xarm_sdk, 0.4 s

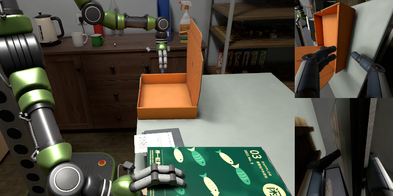R 535 -572 132, 96 2 28, -28 0 96, 9, tips 0 -14 143, 12 12 146, -12 12 146. L 539 184 62, 0 -79 -61, -1 61 -79, 37, tips 0 27 145, 12 -27 146, -12 -27 146. Base. Camera 488 -889 526, -3 86 -51, 100 1 -4
right.set_servo_cartesian([534.9, -572.4, 132.5, 73.9, 0.2, 91.0])
right.set_gripper_position(61)
right.move_thumb(0.0, -14.5, 142.8)
right.move_index(11.5, 11.8, 145.7)
right.move_middle(-11.5, 11.6, 145.7)
left.set_servo_cartesian([539.2, 184.4, 61.6, -127.8, -0.1, -179.6])
left.set_gripper_position(250)
left.move_thumb(0.0, 27.4, 145.5)
left.move_index(11.5, -26.7, 146.4)
left.move_middle(-11.5, -26.8, 146.2)
base.move(0.0, 0.0, 0.0)

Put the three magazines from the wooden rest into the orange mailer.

right.set_servo_cartesian([533.4, -571.0, 158.5, 73.0, 0.2, 91.0])
right.set_gripper_position(0)
right.move_thumb(0.0, 3.5, 134.8)
right.move_index(11.5, -6.1, 136.7)
right.move_middle(-11.5, -6.4, 136.7)
left.set_servo_cartesian([538.8, 185.1, 61.7, -127.7, -0.1, -179.6])
left.set_gripper_position(252)
left.move_thumb(0.0, 27.7, 145.5)
left.move_index(11.5, -26.4, 146.4)
left.move_middle(-11.5, -27.2, 146.3)
